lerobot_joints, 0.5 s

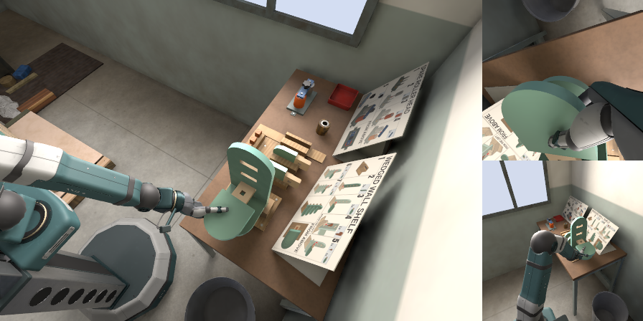R joints 54 26 120 -20 -171, 403 -512 172, 51 -86 0, 11 6 -99, 12, tips 13 35 126, 21 61 128, 2 63 128. Torso joints 548. Base. Camera 239 -688 900, 42 27 -87, 52 -85 -2
{"j1.pos": 54.3, "j2.pos": 25.8, "j3.pos": 120.5, "j4.pos": -19.7, "j5.pos": -171.3, "grip.pos": 13, "thumb_x.pos": 12.8, "thumb_y.pos": 34.8, "thumb_z.pos": 126.4, "index_x.pos": 21.3, "index_y.pos": 61.0, "index_z.pos": 127.9, "middle_x.pos": 2.0, "middle_y.pos": 63.1, "middle_z.pos": 127.9, "t1.pos": 548.3, "forward.pos": 0.0, "left.pos": 0.0, "turn_left.pos": 0.0}

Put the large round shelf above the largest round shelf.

{"j1.pos": 54.0, "j2.pos": 26.3, "j3.pos": 118.7, "j4.pos": -18.0, "j5.pos": -171.7, "grip.pos": 0, "thumb_x.pos": 15.0, "thumb_y.pos": 63.8, "thumb_z.pos": 115.8, "index_x.pos": 20.2, "index_y.pos": 44.9, "index_z.pos": 122.9, "middle_x.pos": 3.5, "middle_y.pos": 50.6, "middle_z.pos": 122.9, "t1.pos": 548.4, "forward.pos": -0.1, "left.pos": 0.0, "turn_left.pos": 0.0}
